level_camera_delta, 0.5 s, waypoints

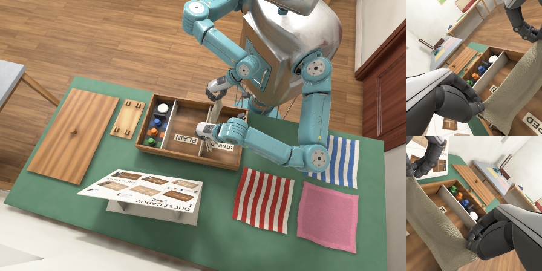R 21 841 510, -3 100 0, -100 -3 6, 0, tips 15 44 122, 21 56 124, 5 56 124. L -22 842 331, -2 100 2, 92 3 -39, 0, tips 20 -46 122, 21 -60 126, 5 -52 122. Base. Camera 1063, -4 93 37, 100 4 0

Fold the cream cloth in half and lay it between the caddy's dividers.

R500500500500500500501t504522489i499484493m500494497 L500500500t499478488i499520492m500503498 B500500500
